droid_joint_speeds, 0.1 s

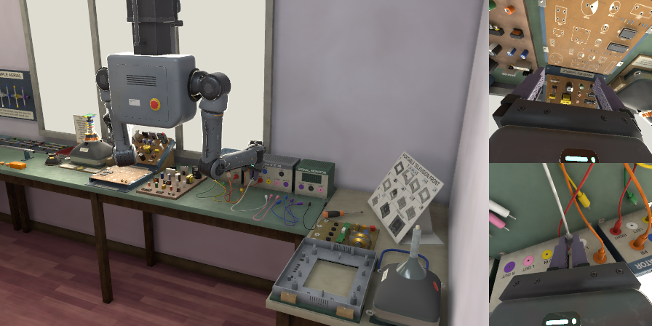R joints -1 -7 19 97 -40 -71 23, 486 -243 79, 39 19 -90, 1 98 21, 12. L joints -5 -10 33 124 53 -100 -87, 337 439 184, 39 -1 -92, 2 100 0, 94. Torso joints 529. Base. Camera -1500 -1006 887, 87 36 -33, 38 -92 0

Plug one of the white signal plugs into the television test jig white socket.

[-0.02, 0.15, -0.38, -0.21, 0.44, 0.26, 0.00, 1.00, 0.00, 0.00, 0.00, 0.00, 0.00, 0.00, 0.00, 0.00, 0.000, 0.000, 0.000, 0.00]
